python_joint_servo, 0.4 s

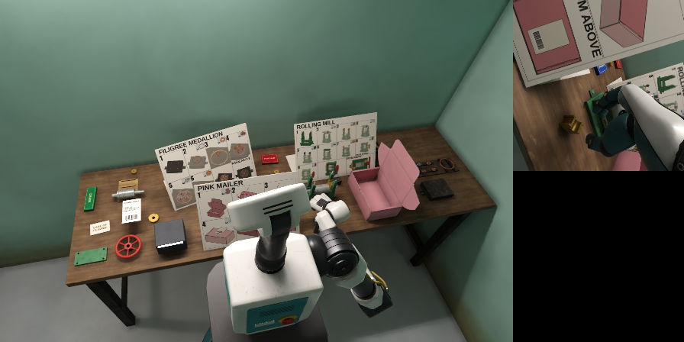R joints -17 32 119 19 -56 -19, 386 -358 85, 19 -35 -92, 88 48 0, 36, tips 15 21 124, 23 73 126, 7 73 125, -10 40 66, -21 40 59. Torso joints 432. Base. Camera -317 117 1319, 61 -16 -77, -21 -98 3
arm.servo_j([-0.304, 0.550, 2.078, 0.331, -0.982, -0.334])
arm.gripper.move(0.036)
arm.move_thumb(0.015, 0.021, 0.124)
arm.move_index(0.023, 0.073, 0.126)
arm.move_middle(0.007, 0.073, 0.125)
arm.move_ring(-0.010, 0.040, 0.066)
arm.move_little(-0.021, 0.040, 0.059)
torso.move(0.432)
base.move(0.000, 0.000, 0.000)

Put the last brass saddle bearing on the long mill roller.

arm.servo_j([-0.282, 0.445, 1.931, 0.297, -0.880, -0.427])
arm.gripper.move(0.037)
arm.move_thumb(0.015, 0.022, 0.124)
